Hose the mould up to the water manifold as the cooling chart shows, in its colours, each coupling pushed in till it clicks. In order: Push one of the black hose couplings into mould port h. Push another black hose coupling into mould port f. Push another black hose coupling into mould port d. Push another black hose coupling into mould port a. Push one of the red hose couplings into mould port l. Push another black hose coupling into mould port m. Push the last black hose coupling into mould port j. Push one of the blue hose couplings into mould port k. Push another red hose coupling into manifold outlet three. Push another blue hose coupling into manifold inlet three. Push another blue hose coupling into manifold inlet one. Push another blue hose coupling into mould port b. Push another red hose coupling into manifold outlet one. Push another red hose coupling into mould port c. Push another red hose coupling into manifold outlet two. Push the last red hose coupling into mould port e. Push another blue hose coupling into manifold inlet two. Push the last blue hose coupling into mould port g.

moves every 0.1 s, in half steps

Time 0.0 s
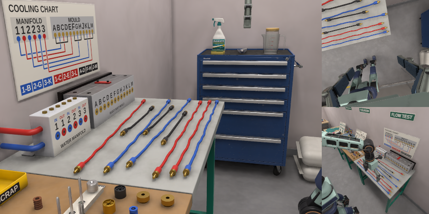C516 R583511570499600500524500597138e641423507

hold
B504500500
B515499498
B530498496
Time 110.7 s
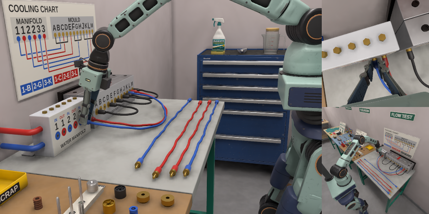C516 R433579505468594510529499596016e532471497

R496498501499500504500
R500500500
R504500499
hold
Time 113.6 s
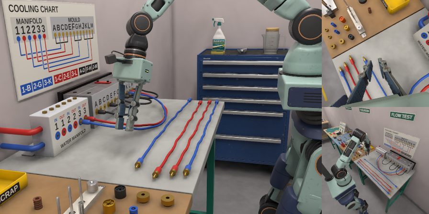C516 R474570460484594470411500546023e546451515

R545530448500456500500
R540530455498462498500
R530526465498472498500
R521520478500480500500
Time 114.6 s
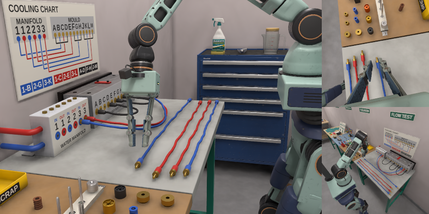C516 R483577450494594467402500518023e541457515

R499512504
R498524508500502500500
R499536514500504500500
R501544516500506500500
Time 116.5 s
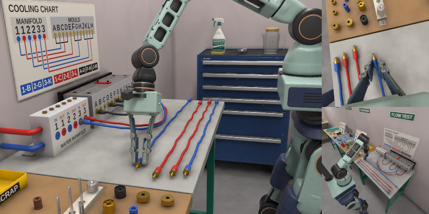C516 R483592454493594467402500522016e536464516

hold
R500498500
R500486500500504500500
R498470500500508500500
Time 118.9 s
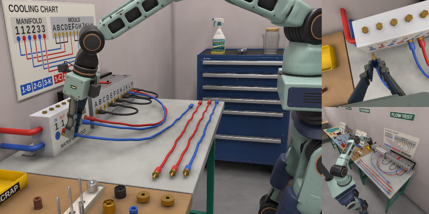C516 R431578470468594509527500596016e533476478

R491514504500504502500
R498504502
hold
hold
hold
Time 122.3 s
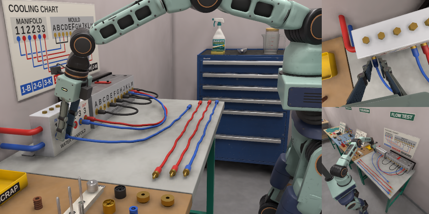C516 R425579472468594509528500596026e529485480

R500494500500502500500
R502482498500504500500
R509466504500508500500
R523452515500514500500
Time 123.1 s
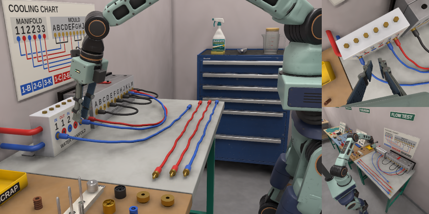C516 R439568485471594517551500586023e538466480

R581500594500536500500
R582500596500538500500
R582500596500538498500
R582500596500538498500
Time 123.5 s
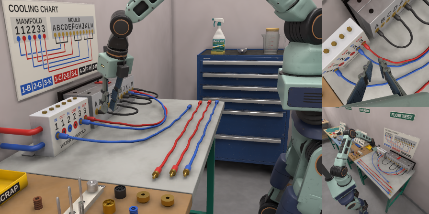C516 R457568506476594524573501568023e545454482

R582500598502538498500
R582500596502538498500
R581500594500538498500
R582500596500538498500
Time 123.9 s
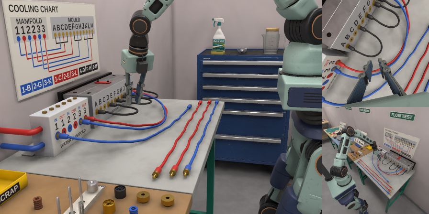C516 R475568527484594530590501544023e550447486

R582500596502536498500
R582500596502538498500
R581500594500538498500
R581500594500536498500
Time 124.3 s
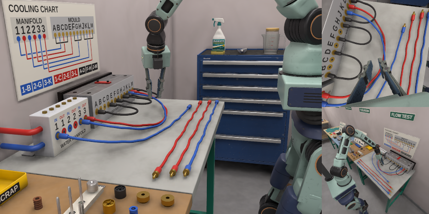C516 R493568549494594533599500517023e552444491

R582504596502536498500
R581510594502538500500
R581516592500538500500
R578524589500534498500
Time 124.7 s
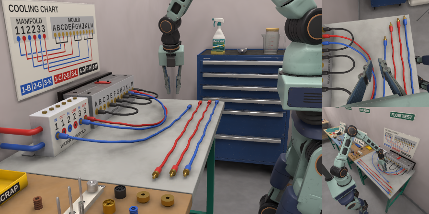C516 R511570570503594533599501488023e551444500

R571528582500532498500
R559524569502528500500
R548520555502520500500
R533514537500514498500
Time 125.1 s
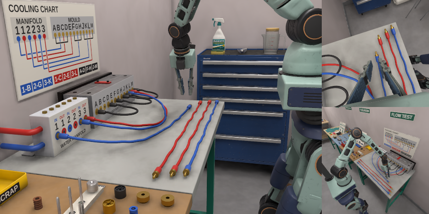C516 R525576585511594532595500468023e548447510

R521508525500510498500
hold
R502500502
hold
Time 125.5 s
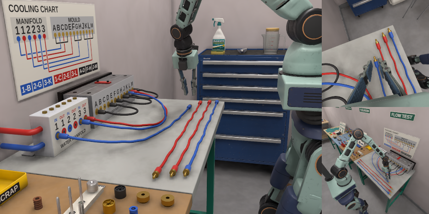C516 R528577589513594532593500464023e547449512

hold
hold
R498512498
R497524495500498500500
R495538495500496500500
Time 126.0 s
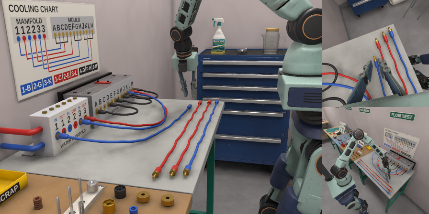C516 R527580588513594532593500464023e546450513

R493548493
R495550493500498500500
R496544497
R498532498500498502500
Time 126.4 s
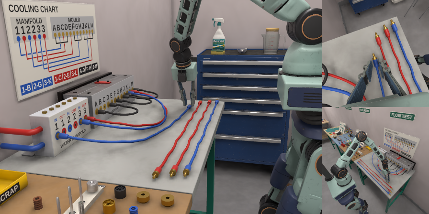C516 R526590587512594532594499466023e541457514

R500522500
R500512500
hold
hold
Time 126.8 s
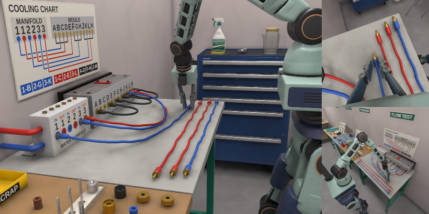C516 R526592587511594532594500466023e540458516

hold
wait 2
R500502500500500498490
R500500500500500498490
R502500500500500500479
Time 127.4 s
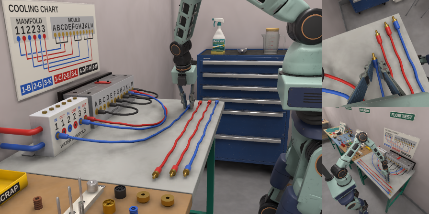C516 R526592587512594533594500466016e540458515

R502500500
R500498500
R498486500500496500500
R500468500500492500500
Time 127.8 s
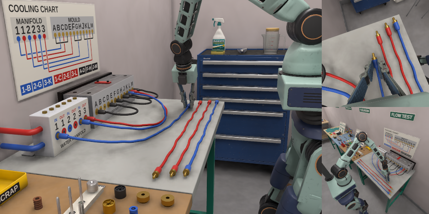C516 R526590587511594533595500468016e541457515

R498448498500488500500
R491434494498482500500
R469428479500470498500
R446434464500460498500
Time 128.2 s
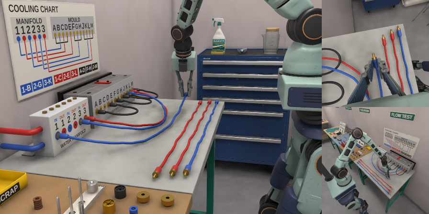C516 R522576584504594534599500487016e549447512

R424450450500452498500
R412470443500448500500
R406482438500446500500
R407490436498448500500
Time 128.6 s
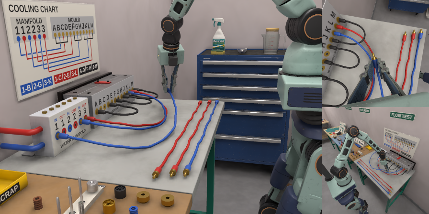C516 R502569571492594534596499526016e554442506

R408498438498448500500
R410502441500448502500
R408502438500448502500
R411504437498446502500
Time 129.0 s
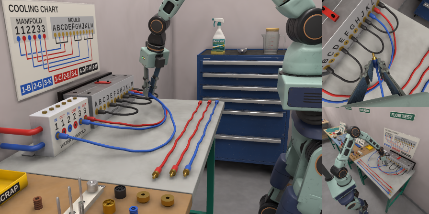C516 R482569557479594528578499562016e552443507

R409504436498446502500
R410504439498448502500
R412506441498450502500
R415510446498452502500
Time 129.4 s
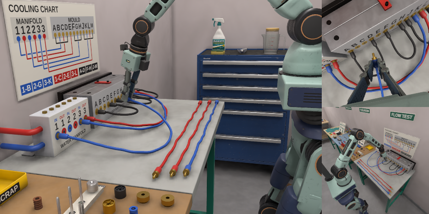C516 R462570544470594517548499588016e548448512

R430524463500460502500
R444538483500470502500
R462538496498480502500
R477530501498488502500
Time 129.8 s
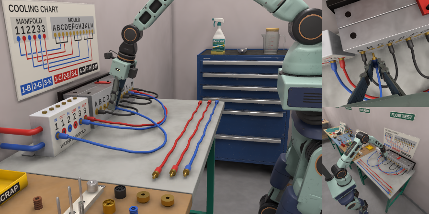C516 R451578540467594510529500596016e542457519

R491516502
hold
hold
hold
hold
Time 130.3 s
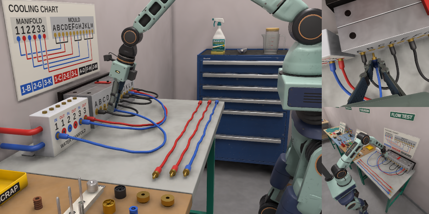C516 R450579541466594510528500596016e541459520

R494500501
R487498502
R485500503
R487500503
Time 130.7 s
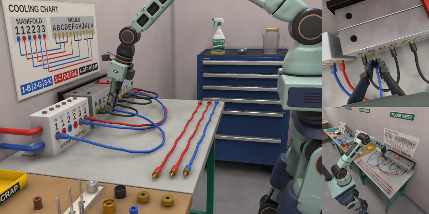C516 R448579541467594510528500596016e540460521

R489500504
R489500504
hold
R493500503
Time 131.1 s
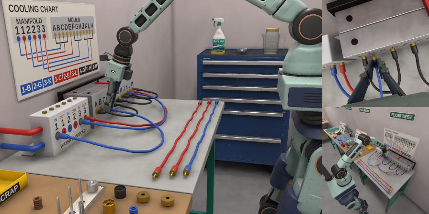C516 R447579541467594509528500596016e539462521

R495500503
hold
R495500503
R487498505502500502500
R478496508
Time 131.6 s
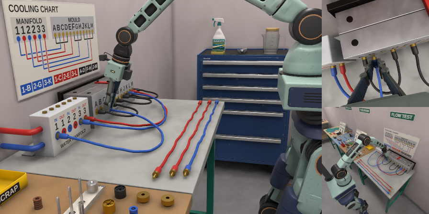C516 R446579542467594510528500596016e539462521

R472496509
R472496509501500504500
hold
hold
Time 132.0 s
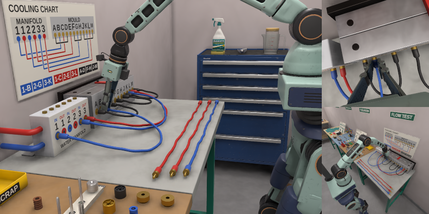C516 R444579542468594509528500596016e537465521

R491496502
R498498502501500504500
R502500498
R507500497500500500500
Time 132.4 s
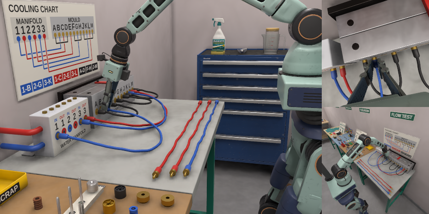C516 R444579542466594510528500596016e538463521

hold
hold
R507500497500500498510
R507500497500500498507
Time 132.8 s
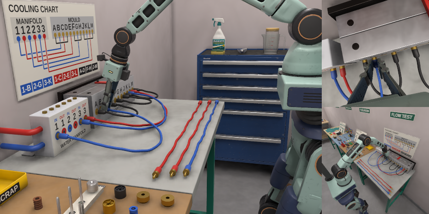C516 R444579542467594510528500596019e538463521

hold
hold
R502500500
R504486501500498500500
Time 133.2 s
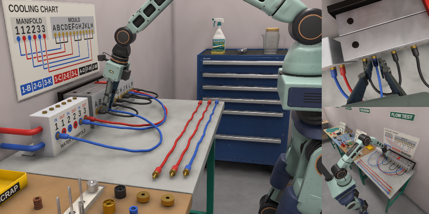C516 R445578542467594510528500596023e538463521

R507468497500494500500
R514454480500486500500
R525450458500476500500
R539466428498464500500
